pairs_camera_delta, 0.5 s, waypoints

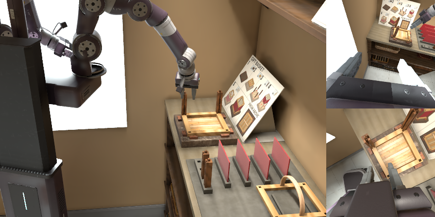R 109 -58 1696, 9 63 78, 98 9 -18, 39. L -370 -239 1773, 82 40 41, 21 45 -87, 94. Base. Camera 1762, 0 -89 -45

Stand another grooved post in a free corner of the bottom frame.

R: position x=+16 y=+82 z=-150 rotation rx=-2.7 ry=+30.6 rz=+17.1 | L: rotation rx=+0.0 ry=+0.0 rz=-0.1 | base forward=+0 left=+0 turn_left=+0.0
